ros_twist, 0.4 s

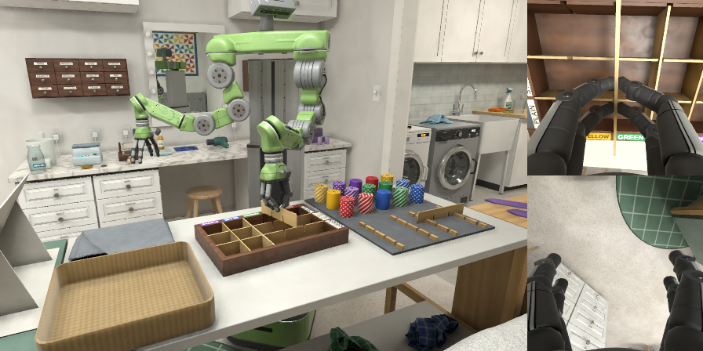R 180 -560 172, 0 0 -100, 100 2 0, 126, tips 18 -74 147, 18 74 147, -18 74 147, -18 -74 147. L 524 170 119, 8 9 -99, 69 -73 -1, 0, tips 18 8 146, 18 -6 146, -18 -6 146, -18 8 146. Base. Camera 1583 441 535, -92 -28 -27, -28 96 -1

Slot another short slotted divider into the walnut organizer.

right_twist: {linear: {x: 0.000, y: 0.000, z: 0.000}, angular: {x: 0.00, y: 0.00, z: 0.00}}
right_gripper: {position: 0.126}
right_thumb: {thumb_x: 0.000, thumb_y: 0.000, thumb_z: 0.000}
right_index: {index_x: 0.000, index_y: 0.000, index_z: 0.000}
right_middle: {middle_x: 0.000, middle_y: 0.000, middle_z: 0.000}
right_ring: {ring_x: 0.000, ring_y: 0.000, ring_z: 0.000}
left_twist: {linear: {x: -0.003, y: 0.001, z: -0.016}, angular: {x: -0.02, y: 0.00, z: 0.00}}
left_gripper: {position: 0.000}
left_thumb: {thumb_x: 0.000, thumb_y: 0.000, thumb_z: 0.000}
left_index: {index_x: 0.000, index_y: 0.000, index_z: 0.000}
left_middle: {middle_x: 0.000, middle_y: 0.000, middle_z: 0.000}
left_ring: {ring_x: 0.000, ring_y: 0.000, ring_z: 0.000}
cmd_vel: {linear: {x: 0.000, y: 0.000}, angular: {z: 0.000}}
